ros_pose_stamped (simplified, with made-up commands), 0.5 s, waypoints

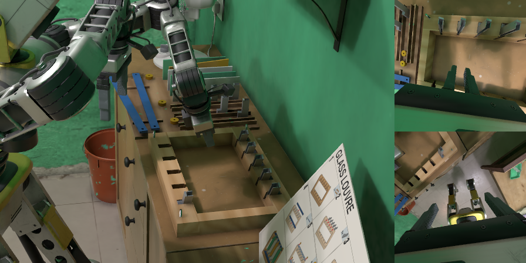R 278 -24 326, 0 0 -100, 0 -100 0, 110. L 453 224 122, 21 36 -91, 34 -90 -28, 19. Base. Camera 638 -1161 941, -13 86 -50, 98 18 5
right_pose: {position: {x: 0.2780, y: -0.0243, z: 0.3259}, orientation: {x: -1.000, y: 0.000, z: 0.000, w: 0.000}}
right_gripper: {position: 0.1100}
left_pose: {position: {x: 0.4534, y: 0.2235, z: 0.1216}, orientation: {x: -0.965, y: -0.151, z: -0.135, w: 0.168}}
left_gripper: {position: 0.0188}
base: {forward: 0.0000, left: 0.0000, turn_left: 0.000}

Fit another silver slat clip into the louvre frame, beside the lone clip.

right_pose: {position: {x: 0.2779, y: -0.0243, z: 0.3260}, orientation: {x: -1.000, y: 0.000, z: 0.000, w: 0.000}}
left_pose: {position: {x: 0.4597, y: 0.4220, z: 0.1148}, orientation: {x: -0.973, y: -0.139, z: -0.152, w: 0.104}}
base: {forward: -0.0002, left: 0.0000, turn_left: 0.000}
